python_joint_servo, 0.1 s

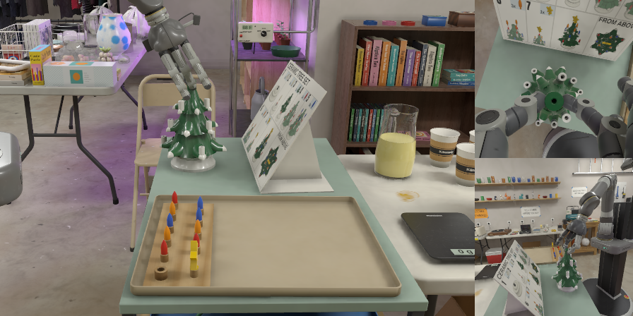R joints -36 12 -11 105 -34 52 122, 613 184 242, 42 -10 -90, -15 -99 4, 19, tips 0 -22 175, 30 95 176, 0 20 177, -30 95 176. Torso joints 674. Base. Camera 193 -1164 555, 36 86 -36, 92 -38 2
arm.servo_j([-0.621, 0.201, -0.188, 1.834, -0.586, 0.912, 2.122])
arm.gripper.move(0.019)
arm.move_thumb(0.000, -0.022, 0.175)
arm.move_index(0.030, 0.095, 0.176)
arm.move_middle(0.000, 0.020, 0.177)
arm.move_ring(-0.030, 0.095, 0.176)
torso.move(0.674)
base.move(0.000, 0.000, 0.000)

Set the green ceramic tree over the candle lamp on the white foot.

arm.servo_j([-0.622, 0.204, -0.188, 1.841, -0.585, 0.902, 2.130])
arm.gripper.move(0.004)
arm.move_thumb(0.000, -0.011, 0.171)
arm.move_index(0.030, 0.095, 0.177)
arm.move_middle(0.000, 0.002, 0.170)
arm.move_ring(-0.030, 0.095, 0.177)
